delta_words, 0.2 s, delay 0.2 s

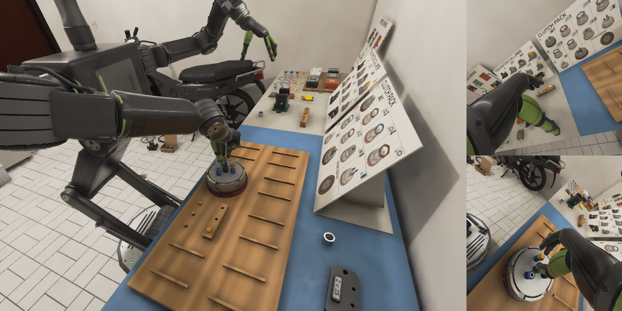R -57 405 530, 1 100 0, 26 0 97, 27, tips 14 28 124, 25 73 125, 6 67 125, -10 40 62, -21 39 57. L 80 189 864, 0 100 0, -97 0 24, 96, tips 15 12 123, 21 -106 124, 4 -106 125, -13 -107 122, -28 -104 102. Base. Camera 505, -4 60 80, 100 7 0

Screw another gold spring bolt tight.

R right 1 up 1 near 2 tipnear 1 ccw 31 close 4t500501499i499492500m500500500r500500503l500500503 L left 1 up 1 near 1 B500500500
